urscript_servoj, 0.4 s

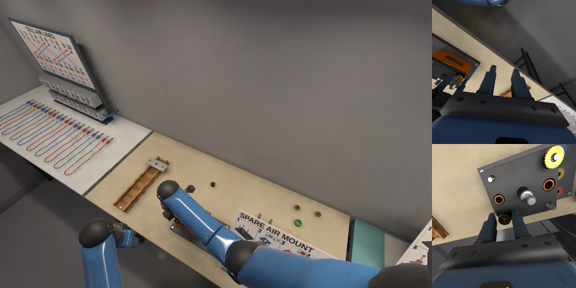R joints -41 25 66 0 -90 -98, 461 112 932, 0 0 -100, -65 -76 0, 34. L joints 15 -16 126 4 -101 -20, 360 274 1001, 18 -3 -98, 11 99 -1, 34. Torso joints 841. Base. Camera 109 -8 1765, 67 -7 -74, -11 -99 0
servoj([-0.7135, 0.4294, 1.1473, -0.0045, -1.5764, -1.7140]) # right
rq_move(162) # right
servoj([0.2611, -0.2724, 2.1976, 0.0745, -1.7576, -0.3536]) # left
rq_move(162) # left
set_torso([0.841])
set_base([0.000, 0.000, 0.0000])

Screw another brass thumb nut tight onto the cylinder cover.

servoj([-0.7133, 0.4287, 1.1496, -0.0028, -1.5762, -2.5521]) # right
set_base([0.000, 0.000, 0.0003])
